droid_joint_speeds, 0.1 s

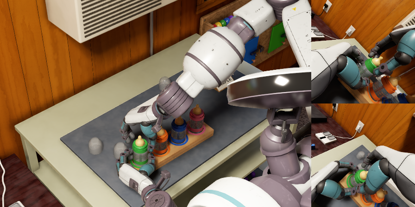R joints 146 33 -129 126 50 -54 95, 640 -26 133, 0 -1 -100, 97 26 -1, 63, tips 22 16 153, 30 100 155, 5 100 154. L joints 47 37 -57 126 -35 -55 151, 636 -22 74, 59 -78 -22, -80 -60 0, 44, tips 22 -25 153, 30 -89 154, 6 -90 155. Torso joints 388. Base. Camera -217 691 1269, 56 -51 -66, -67 -74 1

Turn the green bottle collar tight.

[0.30, -0.02, -0.50, -0.26, 0.54, 1.51, -1.89, 0.47, 0.000, 0.000, 0.000, 0.000, 0.000, 0.000, 0.000, 0.000, 0.000, 0.00, 0.00, 0.00, 0.00, 0.01, 0.00, 0.00, 0.75, 0.000, 0.000, 0.000, 0.000, 0.000, 0.000, 0.000, 0.000, 0.000, 0.000, 0.000, 0.000, 0.00]
